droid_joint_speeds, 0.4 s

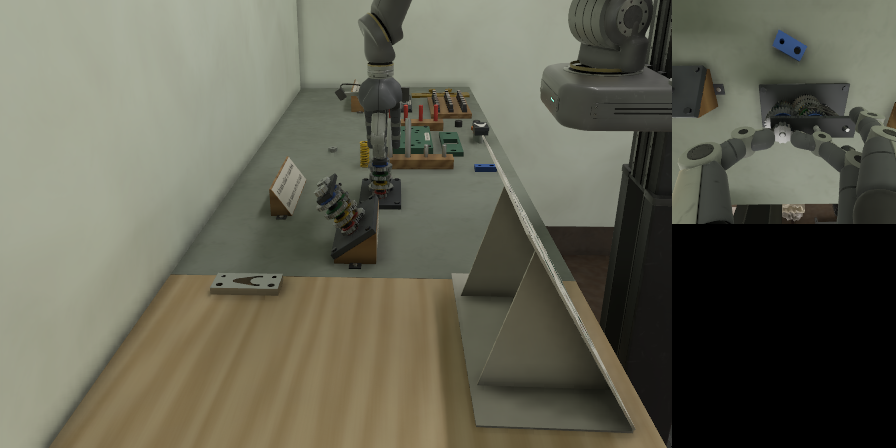R joints -25 44 -45 120 40 45 24, 507 -103 124, 0 0 -100, -2 -100 0, 18, tips 0 -23 159, 30 94 176, 0 18 160, -30 95 176. Torso joints 867. Base. Camera 411 1360 552, 13 -91 -38, -99 -13 -3

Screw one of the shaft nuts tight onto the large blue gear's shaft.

[-0.34, 0.31, -0.45, 0.01, 0.35, 0.38, 1.53, 0.98, 0.000, 0.000, 0.000, 0.000, 0.000, 0.000, 0.000, 0.000, 0.000, 0.000, 0.000, 0.000, 0.001, 0.000, 0.000, 0.000]
